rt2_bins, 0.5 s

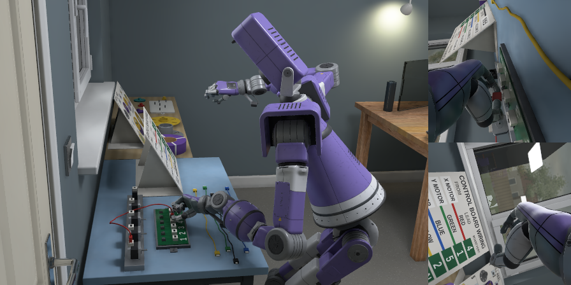R 469 -425 337, 77 -23 -59, 57 67 48, 13, tips 17 27 106, 17 67 108, 7 43 75, -10 40 66. L 475 103 33, 80 34 -50, -44 89 -11, 4, tips 11 -34 106, 18 -61 110, 7 -45 62, -11 -43 56. Base. Camera 0 1576 843, 20 -92 -32, -97 -22 3

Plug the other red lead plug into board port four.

0 128 128 128 128 128 128 219 128 128 128 128 128 128 128 128 128 128 128 128 128 129 135 125 128 128 224 132 132 129 128 123 128 128 129 134 129 130 134 128 128 128
